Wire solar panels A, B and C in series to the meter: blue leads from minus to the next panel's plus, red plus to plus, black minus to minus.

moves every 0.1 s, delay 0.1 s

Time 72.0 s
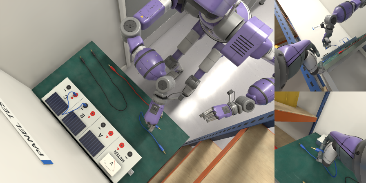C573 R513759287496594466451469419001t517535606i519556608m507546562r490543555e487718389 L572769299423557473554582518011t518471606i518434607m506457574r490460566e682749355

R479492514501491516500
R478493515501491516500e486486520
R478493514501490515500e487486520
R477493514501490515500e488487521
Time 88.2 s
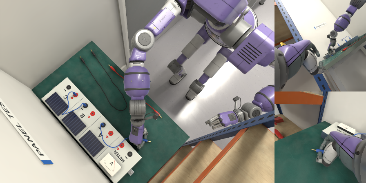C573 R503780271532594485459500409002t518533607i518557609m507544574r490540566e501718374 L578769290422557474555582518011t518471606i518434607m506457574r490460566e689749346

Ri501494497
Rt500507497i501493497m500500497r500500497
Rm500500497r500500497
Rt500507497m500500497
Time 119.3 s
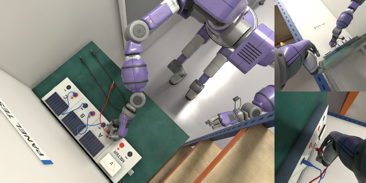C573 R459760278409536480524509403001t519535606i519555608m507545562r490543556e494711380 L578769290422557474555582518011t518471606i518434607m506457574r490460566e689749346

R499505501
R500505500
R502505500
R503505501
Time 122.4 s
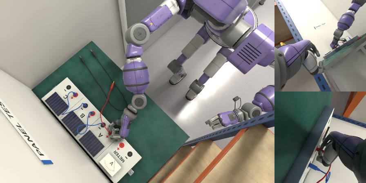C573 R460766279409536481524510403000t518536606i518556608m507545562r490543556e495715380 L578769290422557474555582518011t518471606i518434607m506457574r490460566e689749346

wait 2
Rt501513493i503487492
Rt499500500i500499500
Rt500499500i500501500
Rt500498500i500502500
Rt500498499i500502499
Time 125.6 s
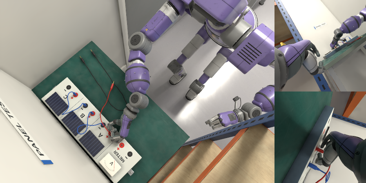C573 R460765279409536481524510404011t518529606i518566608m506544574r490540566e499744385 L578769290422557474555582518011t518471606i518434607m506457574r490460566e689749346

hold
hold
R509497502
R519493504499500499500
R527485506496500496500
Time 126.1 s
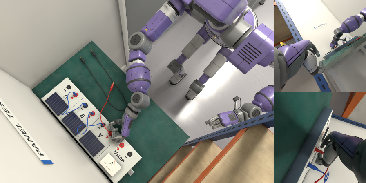C573 R463764279409536480524510404011t518529606i518566608m506544574r490540566e499744385 L578769290422557474555582518011t518471606i518434607m506457574r490460566e689749346

R530478509493500492500
R527477514490500489500
R521482520489500487500
R514490527488500486500
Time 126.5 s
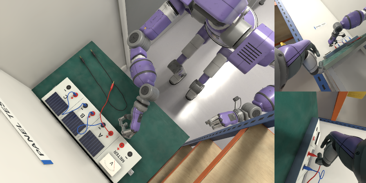C573 R475756284414545475525495403011t518529606i518566608m506544574r490540566e497747390 L578769290422557474555582518011t518471606i518434607m506457574r490460566e689749346

R509497531488500486500
R507499533488500486500
R506500534487500486500
R506500534487500487500e497517539
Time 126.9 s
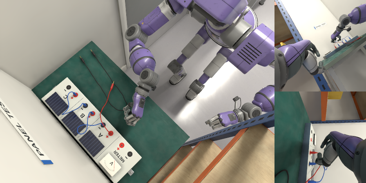C573 R480754297425556465522472407011t518529606i518566608m506544574r490540566e494755403 L578769290422557474555582518011t518471606i518434607m506457574r490460566e689749346

R506500534488500487500
R506501533488500486500
R507502533488500486500
R507503533488500487500
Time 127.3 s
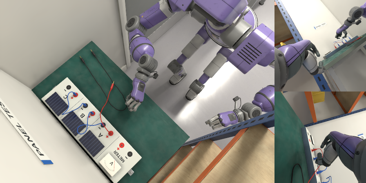C573 R484755312438563454514450414011t518529606i518566608m506544574r490540566e494762421 L578769290422557474555582518011t518471606i518434607m506457574r490460566e689749346

R506504533488500487500
R506505533488500487500
R506505532488500487500
R506506533488500486500
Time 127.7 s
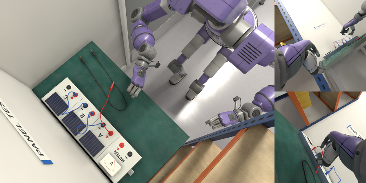C573 R487757326451564441503434425011t518529606i518566608m506544574r490540566e499768439 L578769290422557474555582518011t518471606i518434607m506457574r490460566e689749346

R506507533488500486500
R506507533488500487500
R506506531489500488500
R505505526491500490500
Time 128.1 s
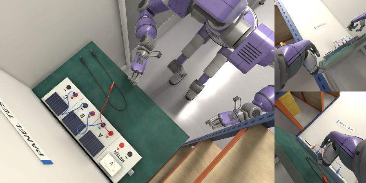C573 R491759340464561430488422439011t518529606i518566608m506544574r490540566e510772458 L578769290422557474555582518011t518471606i518434607m506457574r490460566e689749346

R504504519493500492500
R502503511496500495500
R501502506498500497500
R500501502499500499500
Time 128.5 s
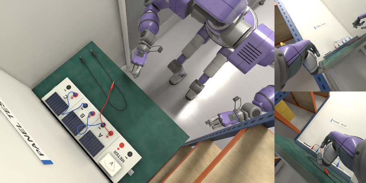C573 R493760347470558424480418446011t518529606i518566608m506544574r490540566e519773468 L578769290422557474555582518011t518471606i518434607m506457574r490460566e689749346

hold
hold
hold
B500500494
B500500484
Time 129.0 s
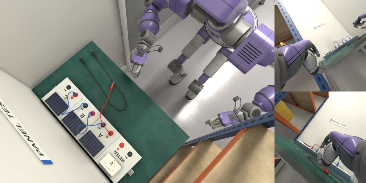C573 R493761347471557424479418446011t518529606i518566608m506544574r490540566e520773468 L578769290422557474555582518011t518471606i518434607m506457574r490460566e689749346

B500500472
B500500461
B500499451
B500499442
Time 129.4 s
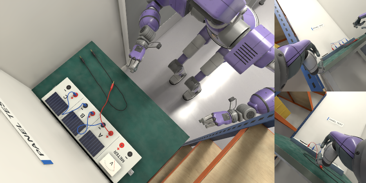C573 R488761356465557426475418448011t518529606i518566608m506544574r490540566e525773475 L569769293421557480556582514011t518471606i518434607m506457574r490460566e684749340

B500499435
B500500431
B500500425
B500499424
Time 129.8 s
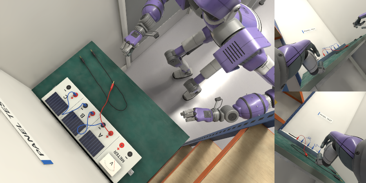C573 R479761380451557434466418454011t518529606i518566608m506544574r490540566e539773489 L546769302418557496557582502011t518471606i518434607m506457574r490460566e668749326

B500499423
B500499425
B500500427
B500500433
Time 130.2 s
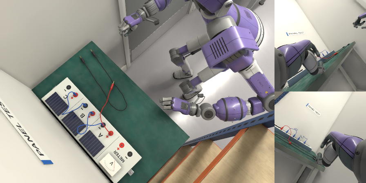C573 R475761410437557448456418463011t518529606i518566608m506544574r490540566e559773502 L522769319420557515556582489011t518471606i518434607m506457574r490460566e646749313

B500500438
B500499446
B500499455
B500500466
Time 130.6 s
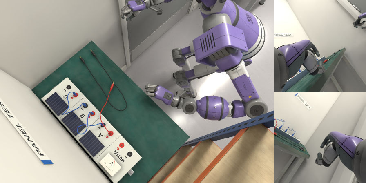C573 R477761434428557460450418472011t518529606i518566608m506544574r490540566e576773509 L506769336424558530553582479011t518471606i518434607m506457574r490460566e626749307

B500500476
B500500488
hold
hold
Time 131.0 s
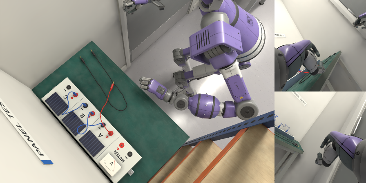C573 R479761444425557466448418476011t518529606i518566608m506544574r490540566e584773511 L500769344426557536552582474011t518471606i518434607m506457574r490460566e618749306

hold
hold
R501500500 L499500501
R506498500500497500500 L492498503503499499500
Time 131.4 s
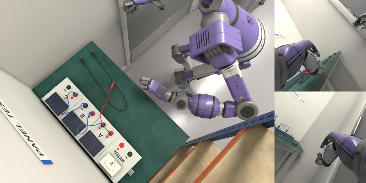C573 R479761444425557466448418476011t518529606i518566608m506544574r490540566e584773511 L500769343426557535552582475011t518471606i518434607m506457574r490460566e619749306

R511495501500493500500 L484495506507499498500
R517492503500489500500 L475492511511499497500
R523491503500486500500 L467490516513498495500
R526494503500484500500 L463491521513499493500
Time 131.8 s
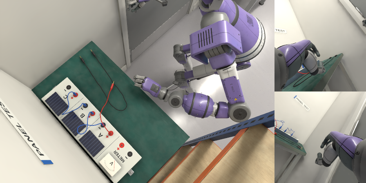C573 R485758444430557457451418470011t518529606i518566608m506544574r490540566e586766518 L492767347428556541555582486011t518471606i518434607m506457574r490460566e612753304

R527497502500484500500 L460493526513501491500
R523499501500486500500 L460496532511504489500
R518500501500489500500 L462498535508506487500
R511501501499493500500 L468500532504507486500
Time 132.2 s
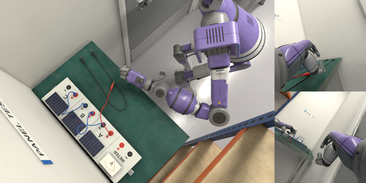C573 R497757444441557443459418460011t518529606i518566608m506544574r490540566e589749530 L475764360438557553566575497011t518471606i518434607m506457574r490460566e590757300

R506501501499496500500 L473502530501508486500
L479504525498508486500e451473492
L482506520497508486500e457473495
L485507516495508487500e460470497
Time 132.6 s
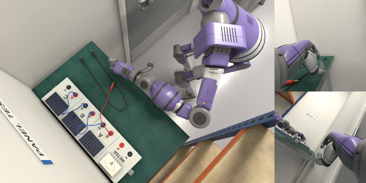C573 R499757444444557440461418458011t518529606i518566608m506544574r490540566e590744532 L465766373457568560580559489011t518471606i518434607m506457574r490460566e566749296

L486508511493508486500e463470500
L488508504492508486500e469473502
L490507497491508486500
L491506489491507486500
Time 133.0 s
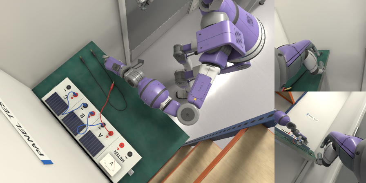C573 R499757444444557440461418458011t518529606i518566608m506544574r490540566e590744532 L460770376480581555588540474011t518471606i518434607m506457574r490460566e550737296

L492504481491506485500
L493501472491504485500
L494496461492502486500
L495491454494501487500
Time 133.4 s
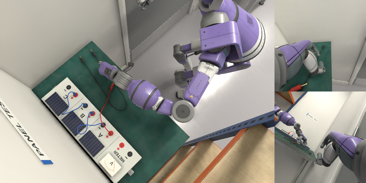C573 R499757444444557440461418458011t518529606i518566608m506544574r490540566e590745532 L457772366502590544592515464011t518471606i518434607m506457574r490460566e543731298

L497487452497499489500
L499483452500497492500
L502481452503496494500e506489494
L503485458505496496500e508491494
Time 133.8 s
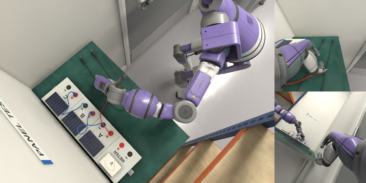C573 R499757444444557440461418458011t518529606i518566608m506544574r490540566e590744532 L457766344515589542594501466011t518471606i518434607m506457574r490460566e543727297

L504496467505497498500
R500500500 L503509478504497499500
L502520492
L501522502
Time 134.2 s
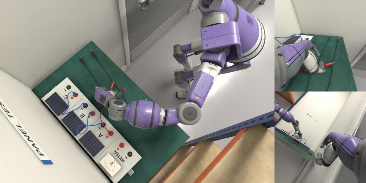C573 R499757444444557440461418458011t518529606i518566608m506544574r490540566e590744532 L458766332515586549595500470011t518471606i518434607m506457574r490460566e547726294

L501515503
L500508501500500500500
hold
hold
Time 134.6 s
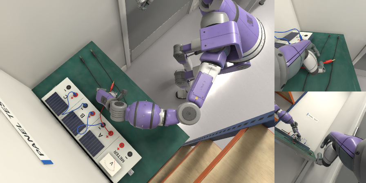C573 R499757444444557440461418458011t518529606i518566608m506544574r490540566e590744532 L458771333515586549595500470011t518471606i518434607m506457574r490460566e547728295

hold
L502503506
L504506511
L506510516
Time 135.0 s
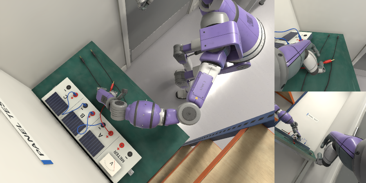C573 R499757444444557440461418458011t518529606i518566608m506544574r490540566e590744532 L459772335515586549595500470011t518471606i518434607m506457574r490460566e547728295

L506513518
L504515514
L502515508
L501511503
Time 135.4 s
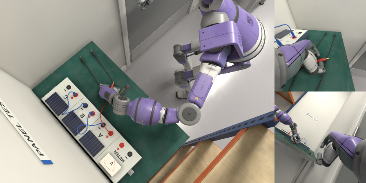C573 R499757444444557440461418458011t518529606i518566608m506544574r490540566e590744532 L461778341515586549595500470011t518471606i518434607m506457574r490460566e548730294

L501507501
L500503500
hold
hold
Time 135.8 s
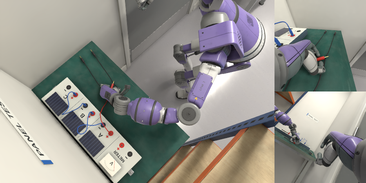C573 R499757444444557440461418458011t518529606i518566608m506544574r490540566e590744532 L461781341515586549595500470011t518472606i518434607m506457574r490460566e548731295

Lt499495500i500504501
hold
Lt500495500i501505500
Li501506500
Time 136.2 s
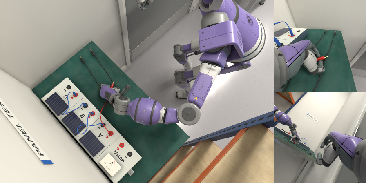C573 R499757444444557440461418458011t518529606i518566608m506544574r490540566e590744532 L461780341515586549595500470006t517469607i518438608m506457574r490460566e549731295

hold
Li500505500
Lt500497500i500500499
Lt500500499i500502499
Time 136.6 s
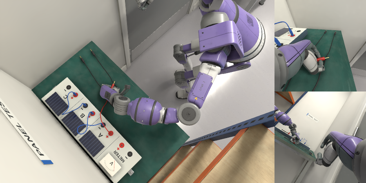C573 R499757444444557440461418458011t518529606i518566608m506544574r490540566e590744532 L461781341515586549595500470002t518467607i518442608m506457574r490460566e548731295

Lt500497497i501505497m500500498r500500498
Lt500494496i501509496m500500497r500500497
Lt501493496m500500497
Lt501493497i502508496m500500497r500500497
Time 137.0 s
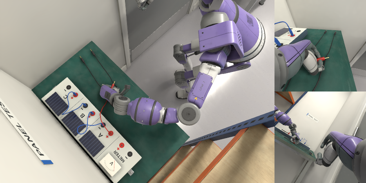C573 R499757444444557440461418458011t518529606i518566608m506544574r490540566e590744532 L461781342515586549595500470001t518466606i519444607m507457572r490460564e548731295

Lm500500497r500500497
Lm500500497
Lt500493497i501508496m500500497r500500497
hold
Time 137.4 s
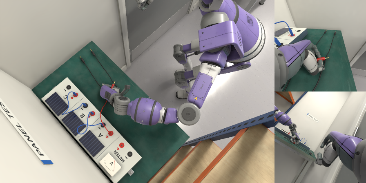C573 R499757444444557440461418458011t518529606i518566608m506544574r490540566e590744532 L461781341515586549595500470000t518466606i520444608m507457569r490460561e548731295

Lm500500497r500499497
hold
Lm500500497r500499498
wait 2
L500499500t501486493i502514492m500499500r500499500
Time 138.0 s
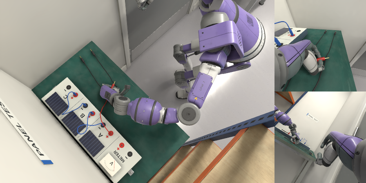C573 R499757444444557440461418458011t518529606i518566608m506544574r490540566e590744532 L461781341515586549595500470000t518466606i520444608m507457564r490459557e548731295

L500497500t503478486i504520485
L500494500t503476483i504523482m500499500
L500491500t504475483i506523482m500499499r500499499
L500486500t503479486i505521485m500499498
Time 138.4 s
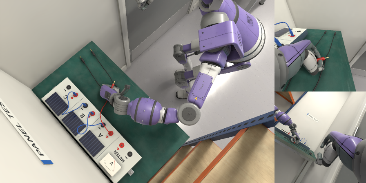C573 R499757444444557440461418458011t518529606i518566608m506544574r490540566e590744532 L461779341515586549595500470000t518465606i519444608m507456564r490458557e549731295

L500482500t502483490i504517488m500499498r500499498e500491498
L500480500t500488493i503513491m500499498r500499498
L500480500t500488494i503513492
L500484500
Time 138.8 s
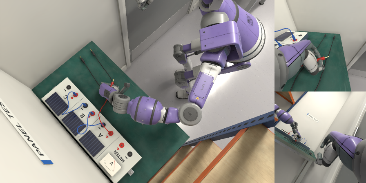C573 R499757444444557440461418458011t518529606i518566608m506544574r490540566e590744532 L461772341515586549595500470001t518465606i519445608m507455562r490457555e549727294

L499487500
L500492500m500501501r500500501
L500496500
hold
